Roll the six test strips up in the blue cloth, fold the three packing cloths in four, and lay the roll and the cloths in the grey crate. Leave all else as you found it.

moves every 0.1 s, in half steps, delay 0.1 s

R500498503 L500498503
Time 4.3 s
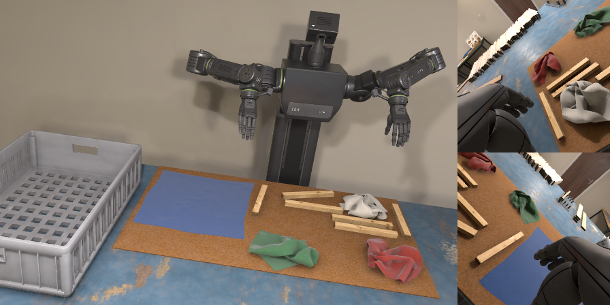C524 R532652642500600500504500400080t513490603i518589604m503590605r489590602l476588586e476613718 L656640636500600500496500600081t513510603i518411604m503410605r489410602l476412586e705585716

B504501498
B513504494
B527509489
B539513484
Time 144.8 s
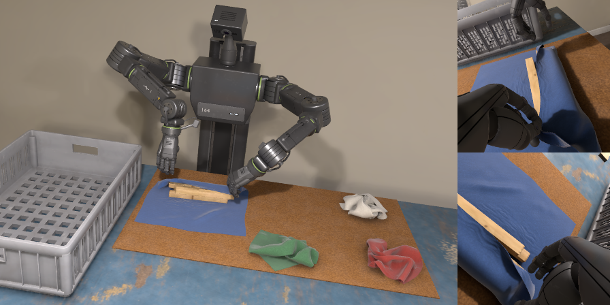C524 R469676607503593536492536407037t512514605i518563605m503564605r490564602l476565592e413600658 L525684592503593538597488521000t515453599i517446604m504465603r489457602l477455591e587624638

R500494507e488504506
hold
hold
hold
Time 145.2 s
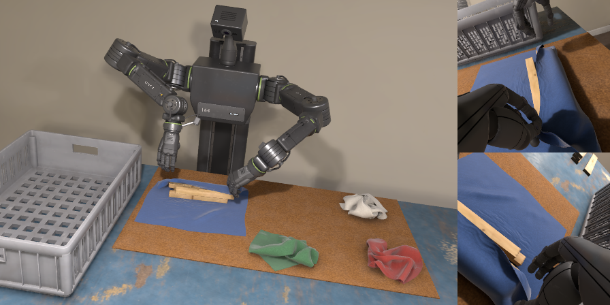C524 R469675607502597526492526404037t512514605i518563605m503564605r490564602l476565592e411599660 L525684592503593538597488521000t515453599i517446604m504465603r489457602l477455591e587624638

R493502507489500502500t500498499i500502500m500502500r500502500l500503500
R487508511479500502500t500494499i500507500m500507500r500507500l501507500e476514510
R482518514466500503500t500494500e464526513
R484526513463500503500
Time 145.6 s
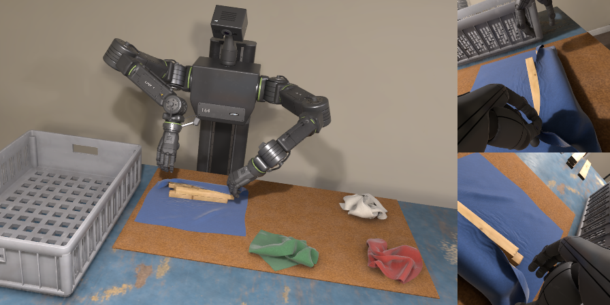C524 R467676608501598519492519402044t512511604i518568605m503568605r490568602l477570592e410599661 L525684592503593538597488521000t515453599i517446604m504465603r489457602l477455591e587624638

R489530509462500502500l500501500
R495532504467500501500e481544496
R499528492473500500500e487550491
R498522479482500502500e494542488
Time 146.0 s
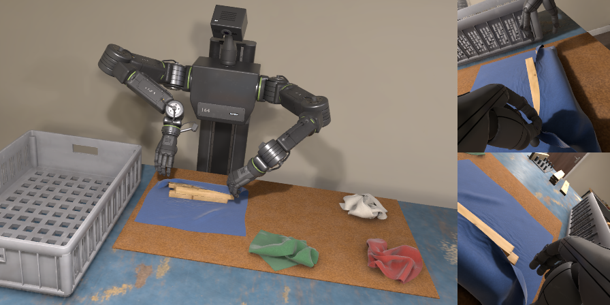C524 R465682608500600498492498400050t512508605i518570605m503571605r490571602l477573592e405605662 L525684592503593538597488521000t515453599i517446604m504465603r490457602l477455591e587624638

R498512469
R497504466
R498500464
R497498463498500499500
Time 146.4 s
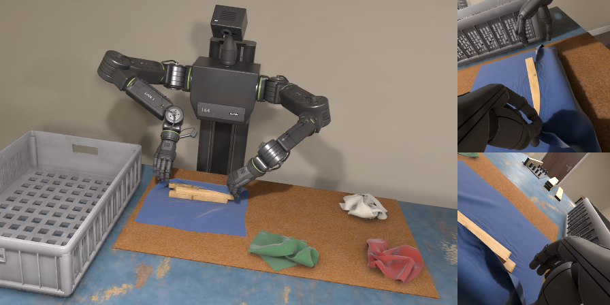C524 R465684603499600492492492401050t512508605i518570605m503571605r490571602l477573592e404610660 L525684592503593538597488521000t515453599i517446604m504465603r489457602l477455591e587624638

R498498462
R497498463
R497498463
R497500463
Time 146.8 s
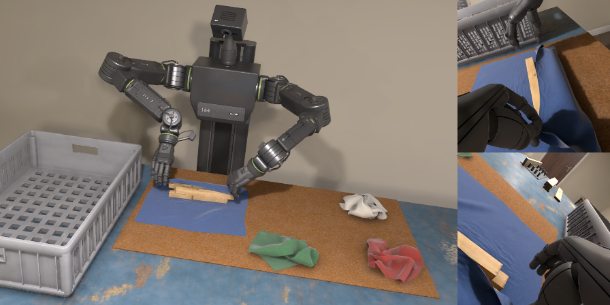C524 R465684596499600492492492401050t512508605i518570605m503571605r490571602l477573592e406611658 L525684592503593538597488521000t515453599i517446604m504465603r489457602l477455591e587624638

R497500463
R498502464e520502485
R498500464
R498500464
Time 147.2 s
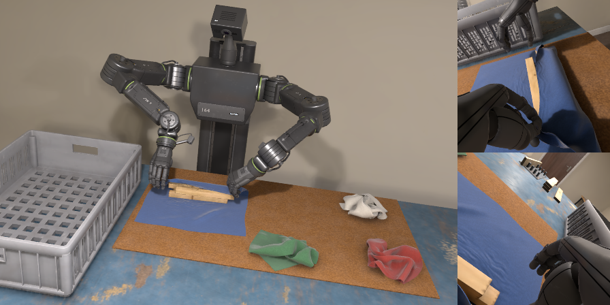C524 R464684590499600492492492401050t512508605i518570605m503571605r490571602l477573592e408612657 L525684592503593538597488521000t515453599i517446604m504465603r490457602l477455591e587624638

R498500469
R497500476
R498500486
hold
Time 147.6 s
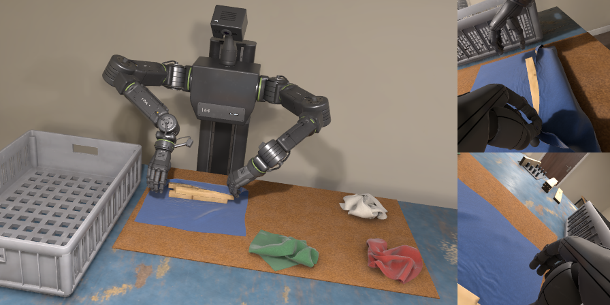C524 R464684584499600492492492401050t512508605i518570605m503571605r490571602l477573592e410612655 L525684592503593538597488521000t515453599i517446604m504465603r490457602l477455591e587624638

hold
hold
R504494505t500497500i500503501m500503501r500503500l500503500
R506486509503500500500t500491500i500509501m500508501r500509500l500507498
R511476513506500499500t500486500i500513500m500513500r500514500l500510496
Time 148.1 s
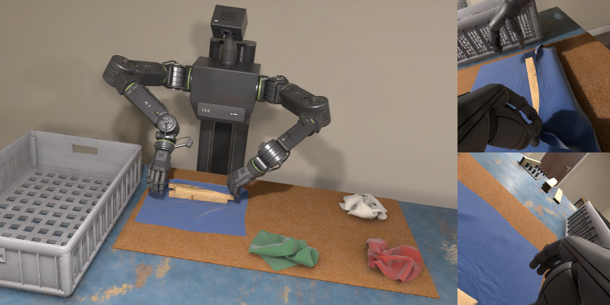C524 R464684584500600492492492401053t512507605i518573606m503573605r490572602l477575592e411613655 L525684592503593538597488521000t515453599i517446604m504465603r489457602l477455591e587624638

R514470515507500500500t500484498i500512499m500516499r500514500l500512494
R519468518509500501500t501484495i500516495m500517496r500516496l500514493
R521468519507498500500t501486494i500515494m500515495r500513495l499514491
R523472523507498500500r500510495
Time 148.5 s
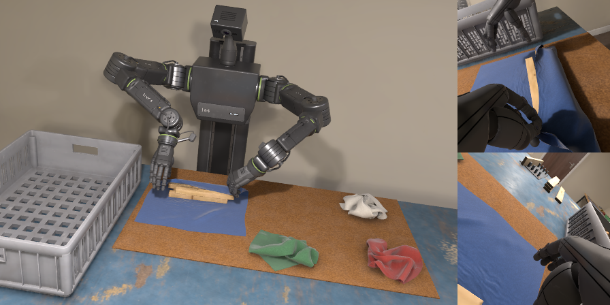C524 R466680586499600496492496400080t513488602i518591603m503592603r490591600l477589585e411610655 L525684592503593538597488521000t515453599i517446604m504465603r489457602l477455591e587624638

R524476525506498499500i500505497l499506496e513480499
R528482527506500499500
R529488528r500501500
R531492529503498500500
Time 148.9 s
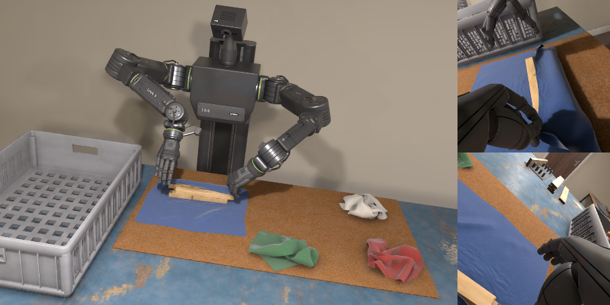C524 R471676590500600499493499400080t513481599i518598599m503599600r490599597l476596580e413606655 L525684592503593538597488521000t515453599i517446604m504465603r489457602l477455591e587624638

R531496529
R531498529l500501499
R531498529500498500500
R531498529
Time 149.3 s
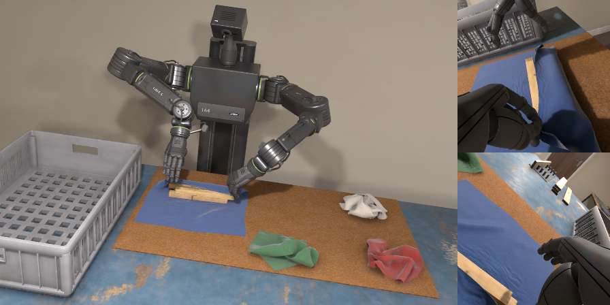C524 R476675595500600500494500400080t513480599i518598599m503599600r490599597l476595581e415605654 L525684592503593538597488521000t515453599i517446604m504465603r490457602l477455591e587624638

R529500528500496500500
R527500524
R522500521
R517498517
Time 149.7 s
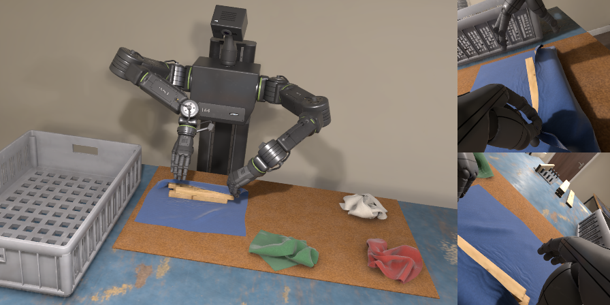C524 R481675599500600500495500400080t513480599i518598599m503599600r490599597l476595581e417605653 L525684592503593538597488521000t515453599i517446604m504465603r490457602l477455591e587624638

R512498514
hold
hold
hold
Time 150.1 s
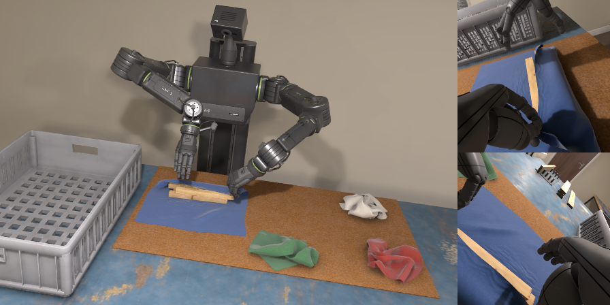C524 R483675601500600500495500400080t513480599i518598599m503599600r490599597l477595581e418604653 L525684592503593538597488521000t515453599i517446604m504465603r490457602l477455591e587624638

hold
R500512503e508500496
R502524504500498500500e509510491
R504540505e508518489
R504550505
R505554503
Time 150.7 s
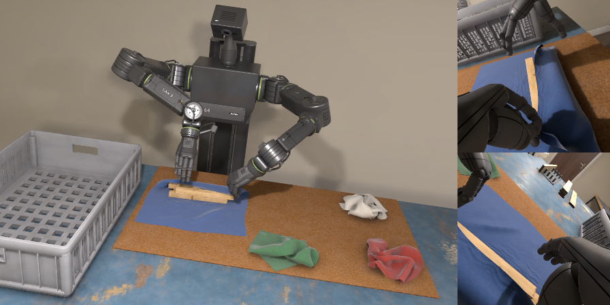C524 R484679601500600500496500400080t513480599i518598599m503599600r490599597l477595581e419605652 L525684592503593538597488521000t515453599i517446604m504465603r489457602l477455591e587624638

R507554505500498500500
R505552503
R504548505
R502538504
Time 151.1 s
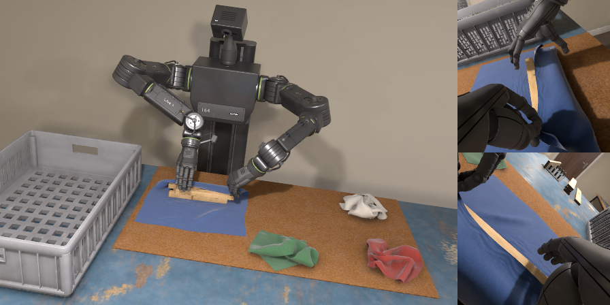C524 R485688601500600500497500400080t513480599i518598599m503599600r490599597l477595581e421611649 L525684592503593538597488521000t515453599i517446604m504465603r489457602l477455591e587624638

R502528504
hold
R500506503
hold
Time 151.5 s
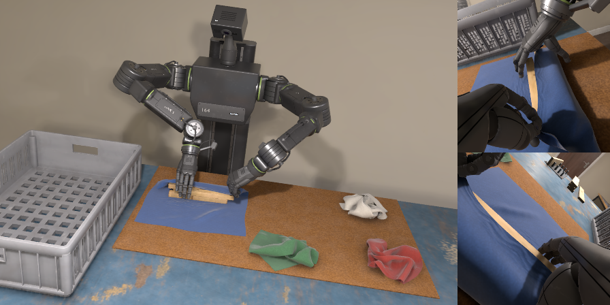C524 R485694602500600500497500400080t513480599i518598599m503599600r490599597l477595581e422615648 L525684592503593538597488521000t515453599i517446604m504465603r489457602l477455591e587624638

hold
hold
Rt499506503i500494504m500493504r500494503l500490507
Rt499511505i500489506m500487505r500489505l500486509
Rt500511505i500486506m500487504r500488504l500487507
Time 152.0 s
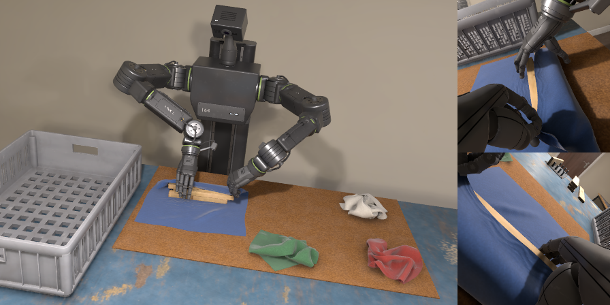C524 R485694602500600500497500400080t513483600i518596601m503595603r490596599l476589585e422615648 L525684592503593538597488521000t515453599i517446604m504465603r489457602l477455591e587624638

Rt500510503i500485503m500488501r500490502l500491504
Rt500510501i500491501m500489500r500490501l500498501
Ri500506498m500495500l500498501
Rt500503500m500495500r500494500
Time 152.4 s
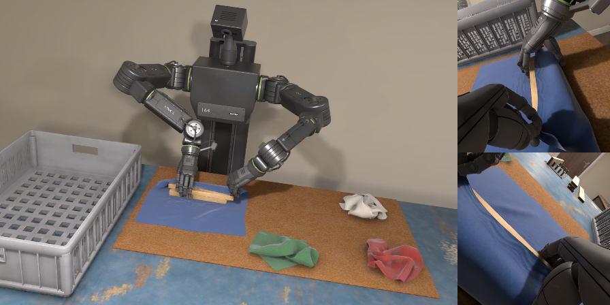C524 R485694602500600500497500400070t512497604i518581605m503579605r490582602l476579590e422615648 L525684592503593538597488521000t515453599i517446604m504465603r489457602l477455591e587624638

Rt500504500i500507499r500496500
Rt500504501i500492502m500499500r500496500l500498501
Rt500509501i500488502m500499500r500497500
Rt501513500i500487501m500497500
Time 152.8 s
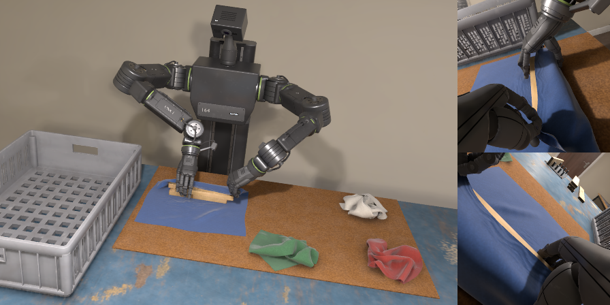C524 R485694602500600500497500400066t512502605i518584605m503578605r490576602l476577591e422615648 L525684592503593538597488521000t515453599i517446604m504465603r489457602l477455591e587624638

Rt501513500i500492500m500496500r500498500
Rt501512499i500494500m500495500r500497500
Rt500496499i500498499m500499500r500501500l501501499
hold
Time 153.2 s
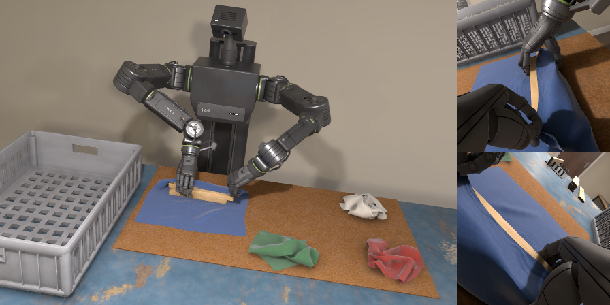C524 R485694602500600500497500400058t513505605i518577605m503576605r490575602l476577591e422615648 L525684592503593538597488521000t515453599i517446604m504465603r489457602l477455591e587624638

Rt499496500i500499500m501500500
Rl499502499
Rt500500501
Rt500501500i500499500
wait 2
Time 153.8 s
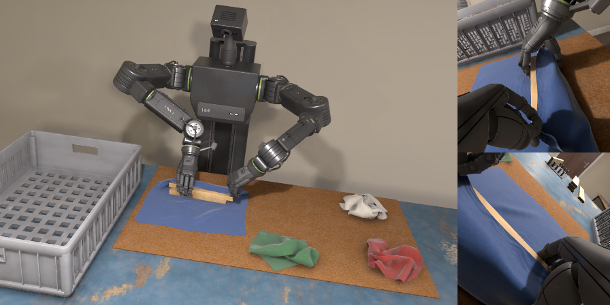C524 R485694602500600500497500400061t513502605i518576605m504576605r490577602l477575592e422615648 L525684592503593538597488521000t515453599i517446604m504465603r489457602l477455591e587624638

hold
Rt500495500i500505501m499506500r500506500l499508497 Lt499496498i500506498m500498500r500498501l499499501
Rt500489499i499511499m499512500r500508500l500508497 L502498501t498510503i500499500m500492501r500491501l499492501
Rt500488499i500510499m500512500r500510500l499511495 Lt498526505i500493501m499480503r500484501l499486501
Ri500507499m500508500 L503498500t498531505i500491501m499474503r500482500l500486500
Rr500505500l500505497 L504498501t497528502m500478501r500488499l500490500
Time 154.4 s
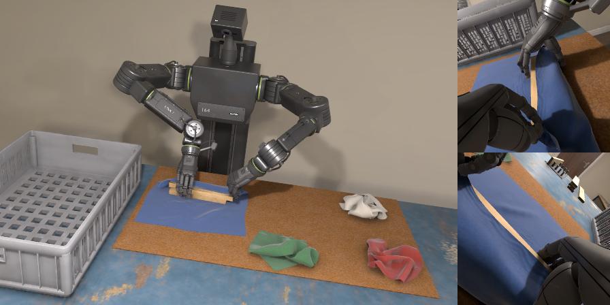C524 R485694602500600500497500400080t512492604i517586605m503586605r490585602l477583588e422615648 L525684592503593538597488521000t515461602i518444605m504458604r489448603l476448593e587624638

Ri500501500r500503500l500502499 L504496501t499513500i500496500r500494499l501492499
R499496502 L504496501t500504500m500496500
L503496500
L503498500
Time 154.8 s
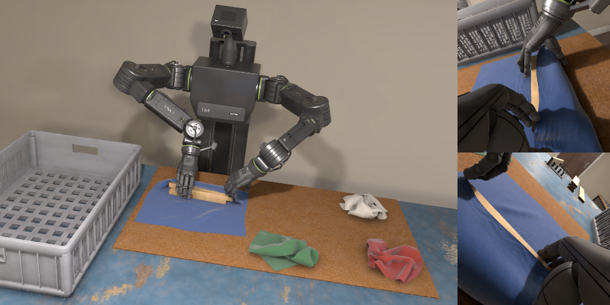C524 R485694602500600500497500400080t512489603i518589604m503590605r489590602l477587586e422615648 L526684591503593538597488521037t513486604i518437605m504436605r489436602l477436592e587624638

R500498503 L503498500
Re506494499
L502496501
L502496501
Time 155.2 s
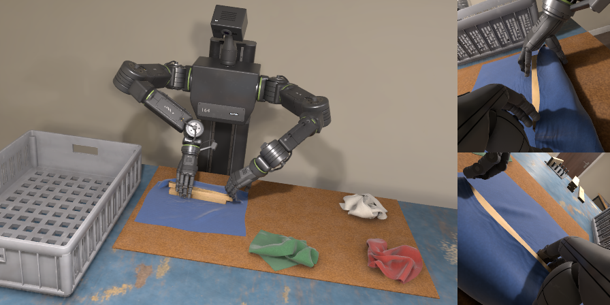C524 R485694602500600500497500400080t512489603i518589604m503590605r489590602l476588586e422615648 L527684591503593538597488521036t513485605i518437605m503436605r489436602l477435592e587624638

R499498502
hold
hold
R499492502 L502492501494500501500t500502500i500498500m500498500r500498500l500498500
R499484502 L501484498490500500500
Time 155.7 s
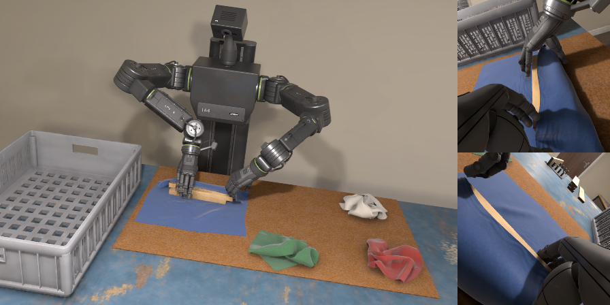C524 R485694602500600500497500400080t512489603i518589604m503590605r489590602l476588586e422614648 L527684591503593538597488521036t513485605i518437605m503436605r489436602l477435592e587624638

R499474502 L502470497482498502500l500498500
R499466502 L503462492477498501500
R500456503 L503460485473490500500
R499444502 L503464478473482500500e520468514
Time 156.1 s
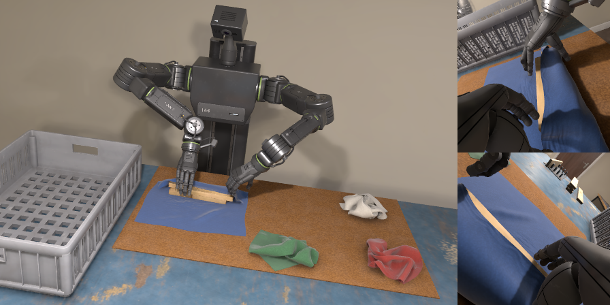C524 R485690602500600500497500400080t512489603i518589604m503590605r489590602l476588586e421612649 L527680589502596529597491522040t513487605i518435605m503434605r489434602l477432592e590622640

R497436498 L500474473477472498500
R491434489 L498484472481466499500
R481446475e491474513 L496492470485464497500
R471462458500502500500e490484510 L496498470487462498500
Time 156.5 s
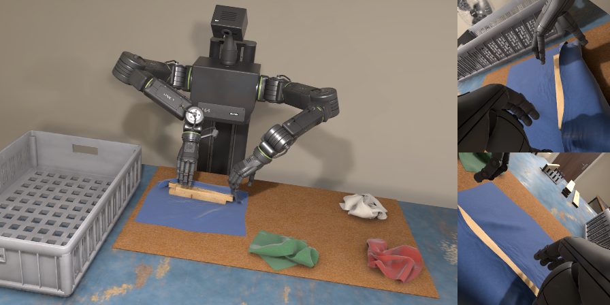C524 R485680601500600500497500400080t512489603i518589604m503590605r490590602l476588586e420607651 L528675584500599516593494537040t513487605i518435605m503434605r489434602l477432592e594616642

R462482446500504500500e492498504 L496502470488462496500
R458494441e493512500 L495502472490462497500
R458500441498504499500e497512498 L495502472491462496500
R458502441497504500500e499518494 L496504470492462497500
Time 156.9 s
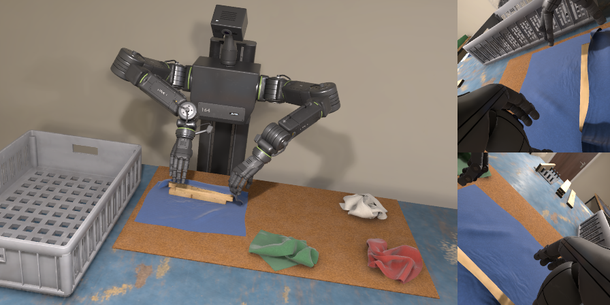C524 R479676593500600501495501400080t512489603i518589604m503590605r490590602l476588586e418605652 L527675579499600509582496557040t513487605i518435605m503434605r489434602l477432592e593612643

R460504442497504500500e503518492 L496504470492462497500e474482492
R461506441499504502500e504522491 L495504469491462499500e475490490
R461510441e508522489 L495508469492460497500e474498489
R463512442e511524488 L494510467492460497500e469500485
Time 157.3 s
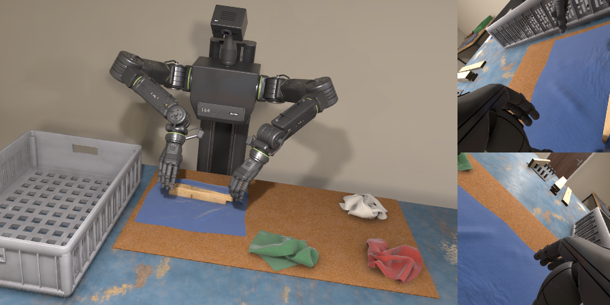C524 R472677582500600500493500400080t512489603i518589604m503590605r490590602l476588586e418608652 L526676573499600504567498574040t513487605i518435605m503434605r489434602l477432592e589608642

R464516443498502499500 L494510467494460498500e466506483
R467516447 L494512464496460499500e466512483
R470516452 L494514464498460499500e464518482
R474514457 L494516464498460499500e463528479
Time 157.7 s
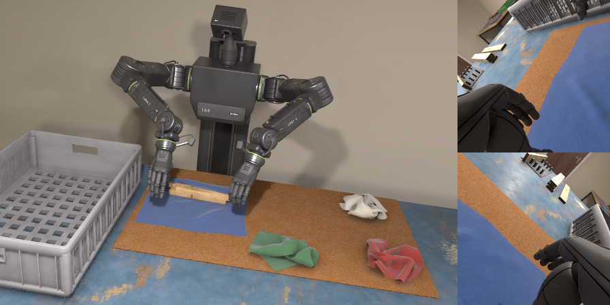C524 R466679572500600501492501400080t512489603i518589604m503590605r490590602l476588586e419612650 L525678567500600501548500588040t513487605i518435605m503434605r489434602l477432592e584608640

R476512461 L495514465498462499500e465532480
R478512465 L496516468498466499500e468536482
R480510469 L498514472498470499500e470534484
R482508473 L497512476498472499500e469528485
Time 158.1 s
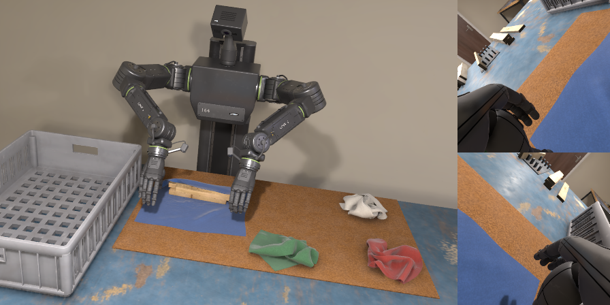C524 R461682564500600500492500400080t512489603i518589604m503590605r490590602l476588586e421616648 L525681560500600500527500596040t513487605i518435605m503434605r489434602l477432592e578613637

R486506478 L498510482500476500500
R488506482 L496508485499482502500
R492504487 L498506489499486502500
R494502491 L499504492498490499500
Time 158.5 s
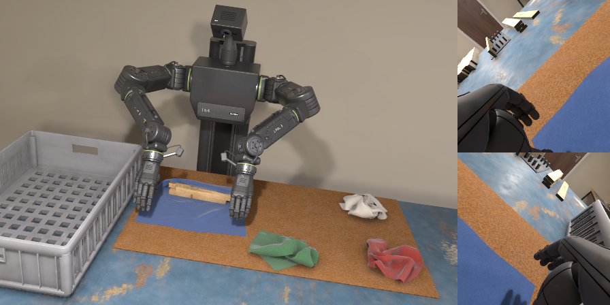C524 R459683560500600500492500400080t512489603i518589604m503590605r490590602l476588586e423619646 L524683556500600501512499599040t513487605i518435605m503434605r489434602l477432592e574616635

hold
hold
hold
R500498503
